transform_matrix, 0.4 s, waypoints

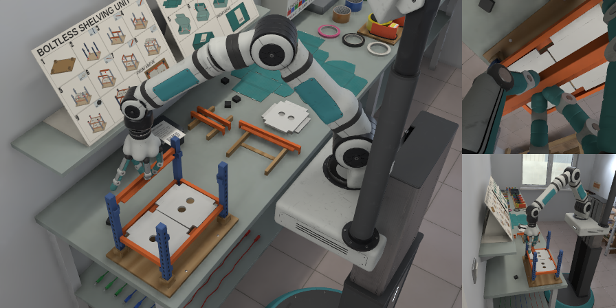R 567 267 244, -2 3 -100, -100 -1 2, 7, tips 0 -12 146, 90 -29 145, 6 9 145, -6 9 146, -98 -32 141. Base. Camera -273 1051 1417, 41 -59 -70, -82 -57 1
matrix: 0.005 -1.000 -0.015 0.567 -1.000 -0.005 0.029 0.267 -0.029 0.015 -0.999 0.244; gripper: 0.007; thumb: 0.000 -0.012 0.146; index: 0.090 -0.029 0.145; middle: 0.006 0.009 0.145; ring: -0.006 0.009 0.146; little: -0.098 -0.032 0.141
base: 0.000 0.000 0.000

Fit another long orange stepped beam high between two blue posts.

matrix: 0.005 -1.000 -0.015 0.567 -1.000 -0.005 0.028 0.267 -0.029 0.015 -0.999 0.241; gripper: 0.011; thumb: 0.000 0.015 0.125; index: 0.089 -0.029 0.145; middle: 0.002 -0.012 0.132; ring: -0.002 -0.014 0.131; little: -0.100 -0.032 0.141
